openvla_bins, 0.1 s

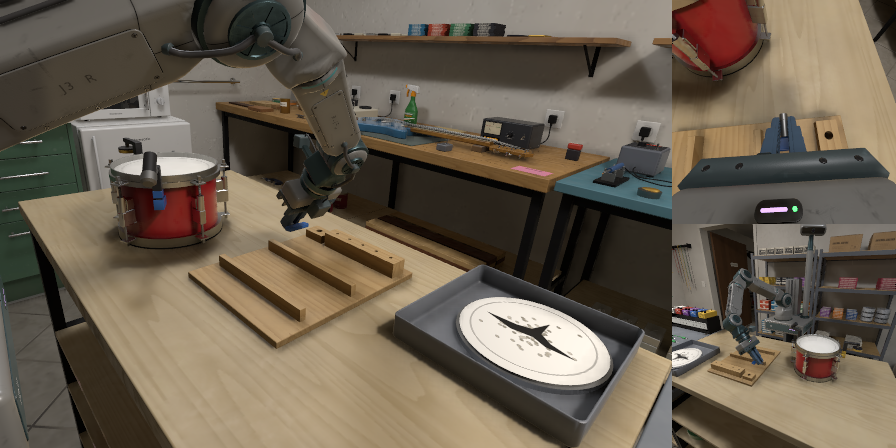R -94 -7 850, -47 53 71, 73 -22 65, 10. Base. Camera 381, 6 -93 -37

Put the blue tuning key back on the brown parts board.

131 129 125 104 135 108 0 128 128 128
